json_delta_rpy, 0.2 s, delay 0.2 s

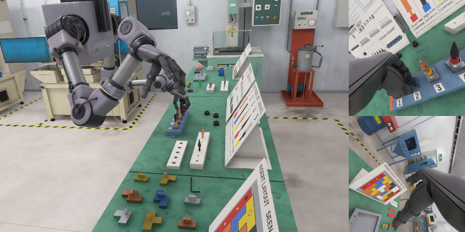R 483 -506 443, 2 -57 -82, 96 -23 19, 96, tips 15 -12 123, 26 105 124, 5 106 125, -16 106 122, -40 102 103. L 374 329 69, 0 0 -100, -99 -13 0, 24, tips 15 -25 124, 22 -63 125, 5 -65 125, -12 -43 56, -28 -40 51. Base. Camera 670 -1210 666, -20 90 -38, 98 19 -6

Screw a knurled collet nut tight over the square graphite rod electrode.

{"left": {"position": {"x": -0.6, "y": -0.6, "z": -0.8}, "rotation": {"roll": 0.0, "pitch": 0.0, "yaw": -16.9}, "grip": 0.10, "thumb": {"thumb_x": -0.9, "thumb_y": 2.0, "thumb_z": 0.0}}}
